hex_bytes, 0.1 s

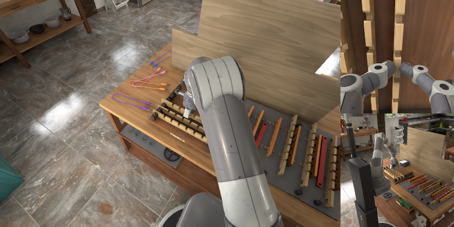R 122 781 579, 4 100 7, 55 -8 83, 4, tips 0 -14 175, 30 94 176, 0 13 177, -30 95 176. Base. Camera 872, 0 81 59, 100 0 0

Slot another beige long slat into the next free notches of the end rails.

8067FC832800800800FFF800800800800800800800800800800800800800800800
